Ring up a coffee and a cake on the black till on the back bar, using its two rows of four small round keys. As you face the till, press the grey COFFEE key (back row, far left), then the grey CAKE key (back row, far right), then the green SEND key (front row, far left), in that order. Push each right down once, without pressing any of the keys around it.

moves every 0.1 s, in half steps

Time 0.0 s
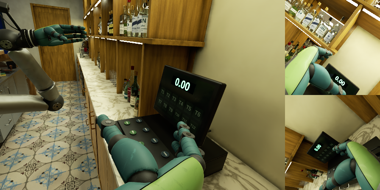C521 R507531295478502598596521521096t515488623i521606624m504606625r487607622l472604602e456594208 L439501401597506478477532408096t515512623i521394624m504394625r487393622l472396602e394586423

hold
Lt507496501i500497499m500499500
Lt537474501i501491496m500491499r500496499
Lt558443487i503475486m500478495r499487495l497496497
Lt551418467i505469479m500461482r497472485l494491493
Lt512411453i505470475m500464479r496469480l490484486
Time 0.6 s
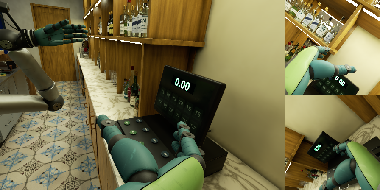C521 R507531295478502598596521521096t515488623i521606624m504606625r487607622l472604602e456594208 L439501401597506478477532408075t573462613i524373613m504371620r486379616l470394601e394586423

Lt487437463i503485485m501480487r496478484l491484485
Lt479467480i501496496m501493493r498491492l494492492
Lt488490495i499501502m500501500l497497497
Lt495505505i493524518m499526516r500512509l499501500
Lt492521512i490558527m499572516r502555520l502523512
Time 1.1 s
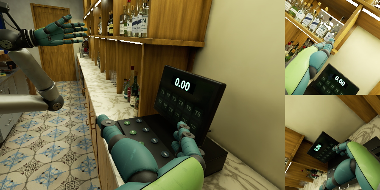C521 R507531295478502598596521521096t515488623i521606624m504606625r487607622l472604602e456594208 L439501401597506478477532408025t559400578i524365606m504356610r483360603l461382591e394586423

Lt482535511i492580521m501598482r506592495l510563506
Lt470544501i497566507m503577454r507584461l515576477
Lt472535495i500537498m502535454r504547448l513554458
Lt480524493m501507478l508518463
Lt491511496i500503499m500501494l503501483
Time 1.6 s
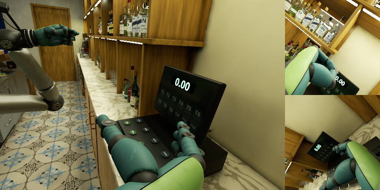C521 R507531295478502598596521521096t515488623i521606624m504606625r487607622l472604602e456594208 L439501401597506478477532408000t526452585i516447626m506456576r490459570l477462566e394586423

Lt495503496i501504499r500500496l501499494
L508508503503500502500t499501498i501503499r500500498
L521524508508502509500t499501499
L535540516515502513500t499501499
L548552523520502517500
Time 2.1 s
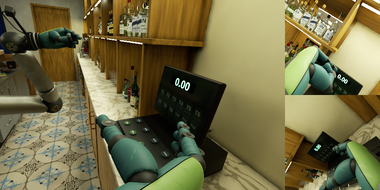C521 R507531295478502598596521521096t515488623i521606624m504606625r487607622l472604602e456594208 L443507403597513477474536410000t521456581i518452625m506456575r490460566l478461560e391590424

L558562525522504521500
L565572526527504525500i500501500
L565574526527504525500
L569578528528504526500
L566578528528504526500
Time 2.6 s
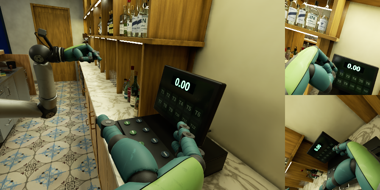C521 R507531295478502598596521521096t515488623i521606624m504606625r487607622l472604602e456594208 L459525409591536480463548421000t521456581i518452625m506456575r490460566l478461560e381599426

L566580529528502526500e470508510
L567580527527502525500
L565580526527504525500
L564580525528504526500
L564584525528504526500
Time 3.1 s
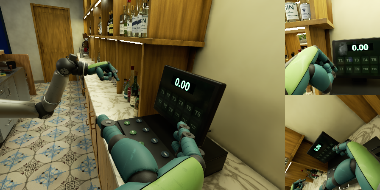C521 R507531295478502598596521521096t515488623i521606624m504606625r487607622l472604602e456594208 L478550418577564492446557438000t521456580i518453624m506456575r490460566l478461560e376600428

L561584522527504525500
L561586522528504526500
L558586523529502524500
L556588519528502523500
L550586517525504523500
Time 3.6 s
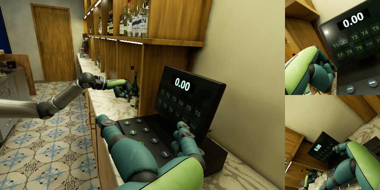C521 R507531295478502598596521521096t515488623i521606624m504606625r487607622l472604602e456594208 L494575425559580509430557456000t521456581i518453624m506456575r490460566l478461560e380600426

L538574513522504521500e514496495
L528562508518502516500e511496495
L521548505515500511500
L512532504510500507500
hold
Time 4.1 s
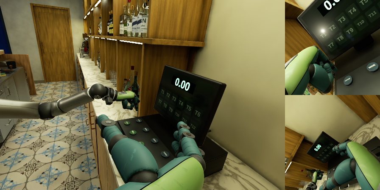C521 R507531295478502598596521521096t515488623i521606624m504606625r487607622l472604602e456594208 L501590427548585521422552466000t521456581i518453624m506456575r490460566l478461560e383600424

hold
L499500502
L505510504
L511522505
L514538508
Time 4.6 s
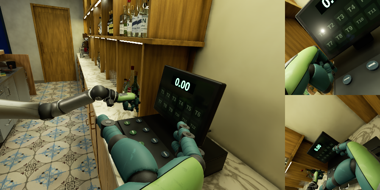C521 R507531295478502598596521521096t515488623i521606624m504606625r487607622l472604602e456594208 L502593428548585521422552466000t521456581i518453624m506456575r490460566l478461560e383601424

L514546508
L511544505
L506538502
L503532500
L500526500
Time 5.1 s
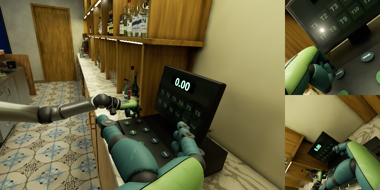C521 R507531295478502598596521521096t515488623i521606624m504606625r487607622l472604602e456594208 L505603429548585521422552466000t521456581i518453624m506456575r490460566l478461560e382605421

L500524500
L499520502
L500514500i500499500
hold
Li499500500
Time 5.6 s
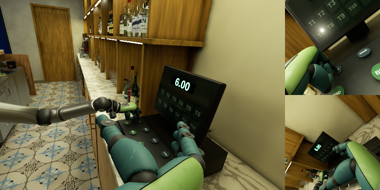C521 R507531295478502598596521521096t515488623i521606624m504606625r487607622l472604602e456594208 L505607429548585521422553466000t521456580i518453624m506456575r490460566l478461560e381607421

Li499498501
L500504500
L499488502
L501468498
L512458477500504500500
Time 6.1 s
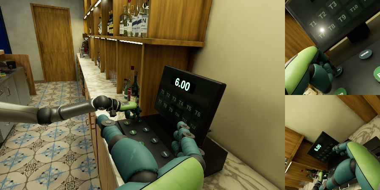C521 R507531295478502598596521521096t515488623i521606624m504606625r487607622l472604602e456594208 L505604429548585521422552466000t521456580i517452625m506456575r490460566l478461560e382606421

L524454451500510500500i500499500e531476495
L535466429500514500500i500499500e539480487
L542474412500516497500i500499500e546488474
L547486403501516498500i500498501
L545492404500516500500i500498501
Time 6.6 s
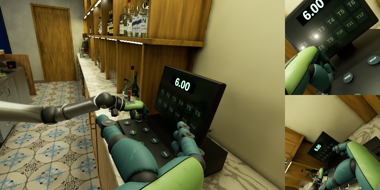C521 R507531295478502598596521521096t515488623i521606624m504606625r487607622l472604602e456594208 L514596409551585515419553476000t521456580i518454624m506456575r490460566l478461560e393602416

L545496404498516499500
L545500402500516497500
L546504400501516498500
L545512404500514500500
L541518414498514499500e534494458
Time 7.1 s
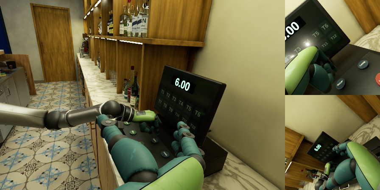C521 R507531295478502598596521521096t515488623i521606624m504606625r487607622l472604602e456594208 L527596382553585508416553488000t521456580i518452625m506456575r490460566l478461560e406601403

L534522426500512497500
L525528446500510497500
L517534460500510500500
L507532483
L502526497
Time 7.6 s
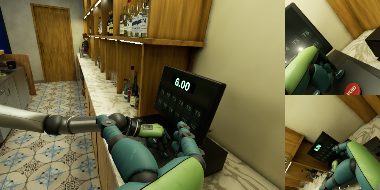C521 R507531295478502598596521521096t515488623i521606624m504606625r487607622l472604602e456594208 L533604368554584503416554495000t521456580i518452625m506456575r490460566l478461560e410602396

L500524500
L500522500
L500516500
L500510500500500500500
L502510501i500501500
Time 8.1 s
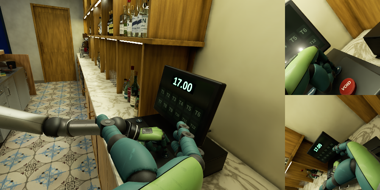C521 R507531295478502598596521521096t515488623i521606624m504606625r487607622l472604602e456594208 L533607368555584503417555496000t521456580i517451625m506456575r490460566l478461560e409604395

hold
L502506501i499502499
L502490501
L499472504
L484458518500496500500i499499500
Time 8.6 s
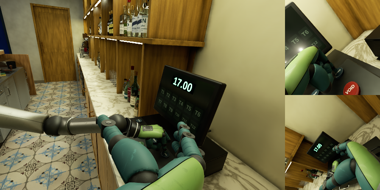C521 R507531295478502598596521521096t515488623i521606624m504606625r487607622l472604602e456594208 L533603369554584503416554495000t521456580i518455624m506456575r490460566l478461560e409603395

L468458536499490502500i500499501
L455468554500488503500e474496543
L447476565500488503500i500498501
L441482573500488503500
L440488572499486502500
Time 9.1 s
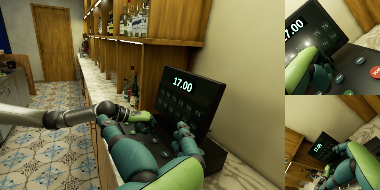C521 R507531295478502598596521521096t515488623i521606624m504606625r487607622l472604602e456594208 L519596386552585509416553485000t521456580i518452625m506456575r490460566l478461560e401603406

L438492574499486502500
L440498572499488504500
L440500572499488504500e447502545
L440502572500486503500e445502544
L438506574500486503500
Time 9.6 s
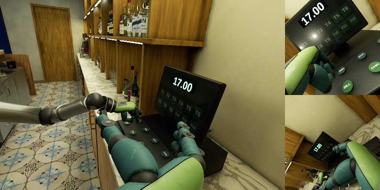C521 R507531295478502598596521521096t515488623i521606624m504606625r487607622l472604602e456594208 L502595406549586515418551475000t521456580i518452625m506456575r490460566l478461560e387605419

L442512569500488503500
L446516567500488503500
L453520557499488502500
L466528540499490502500
L478532526500494503500
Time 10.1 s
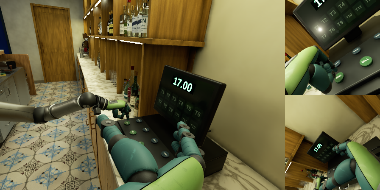C521 R507531295478502598596521521096t515488623i521606624m504606625r487607622l472604602e456594208 L490601421546587519420550466000t521456580i518452625m506456575r490460566l478461560e373607425

L491530513500496503500
L498526503
L501524498
L500522500
hold
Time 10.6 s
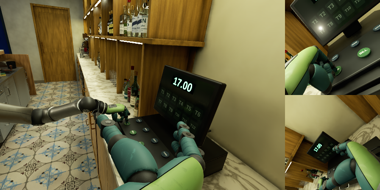C521 R507531295478502598596521521096t515488623i521606624m504606625r487607622l472604602e456594208 L489607422545587520420550465000t521456580i517452625m506456575r490460566l478461560e370610424

L500510500
hold
Li499501500
L502506501
L502490501e504488508
L500468500
L492446497
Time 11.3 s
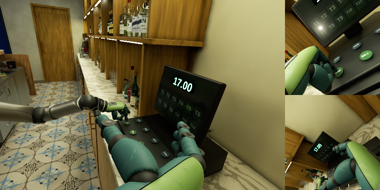C521 R507531295478502598596521521096t515488623i521606624m504606625r487607622l472604602e456594208 L489602422545587520420549465000t521456580i517454624m506456575r490460566l478461560e371608425

L483432493499500502500
L465432484498500503500
L448434477i500498501
L437444471499500504500
L431454469
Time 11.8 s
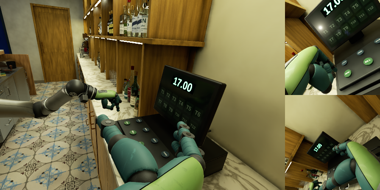C521 R507531295478502598596521521096t515488623i521606624m504606625r487607622l472604602e456594208 L476585416542588519419547464000t521456580i517452625m506456575r490460566l478461560e370602429

L432464470498500503500
L439472472e478484516
L451480479499500504500
L462486484
L480494490
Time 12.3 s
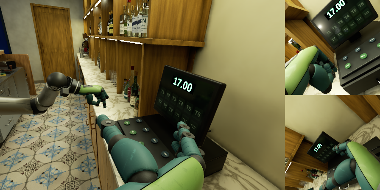C521 R507531295478502598596521521096t515488623i521606624m504606625r487607622l472604602e456594208 L462579410541589518418545464000t521456580i517452625m506456575r490460566l478461560e365598433

hold
hold
hold
hold
hold
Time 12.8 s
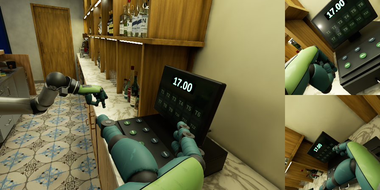C521 R507531295478502598596521521096t515488623i521606624m504606625r487607622l472604602e456594208 L462579410540590518418544464000t521456580i517452625m506456575r490460566l478461560e365598433

hold
hold
hold
hold
hold
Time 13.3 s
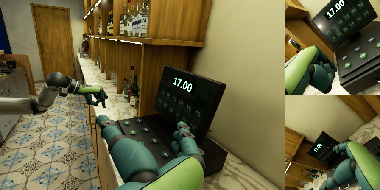C521 R507531295478502598596521521096t515488623i521606624m504606625r487607622l472604602e456594208 L462579410540590518418544464000t521456580i517452625m506456575r490460566l478461560e365598433

done
